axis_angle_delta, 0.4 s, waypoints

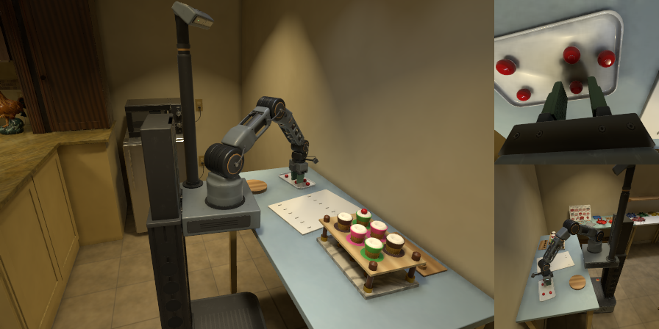R 489 313 892, 0 0 -100, 29 -96 0, 35. Base. Camera -61 -987 1522, 19 91 -37, 98 -20 1

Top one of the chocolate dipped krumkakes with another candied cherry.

position: -0.1 0.0 -0.8; rotation: 0.35 -0.93 -0.08 0.1; gripper: 3.2
base: 0.0 0.0 0.0
